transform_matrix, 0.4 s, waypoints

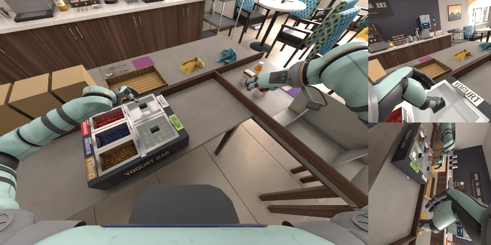R 468 -258 309, 56 -12 -82, 21 98 0, 28, tips 13 19 104, 18 60 105, 3 60 106. L 542 218 192, 29 -48 -83, -91 -41 -7, 27, tips 12 -19 105, 20 -59 105, 6 -59 105. Base. Head 0 50. Camera 122 0 607, 56 0 -83, 0 -100 0
right matrix: -0.798 0.210 0.565 0.468 0.172 0.978 -0.120 -0.258 -0.578 0.001 -0.816 0.309; gripper: 0.028; thumb: 0.013 0.019 0.104; index: 0.018 0.060 0.105; middle: 0.003 0.060 0.106
left matrix: 0.308 -0.907 0.288 0.542 -0.771 -0.415 -0.483 0.218 0.557 -0.073 -0.827 0.192; gripper: 0.027; thumb: 0.012 -0.019 0.105; index: 0.020 -0.059 0.105; middle: 0.006 -0.059 0.105
base: 0.000 0.000 0.000
head: 0.000 0.874

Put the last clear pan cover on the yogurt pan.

right matrix: -0.798 0.210 0.565 0.468 0.172 0.978 -0.121 -0.258 -0.578 0.001 -0.816 0.309; index: 0.018 0.059 0.105
left matrix: -0.070 -0.963 0.260 0.525 -0.949 -0.016 -0.315 0.228 0.308 -0.269 -0.913 0.222; gripper: 0.028
head: -0.002 0.873
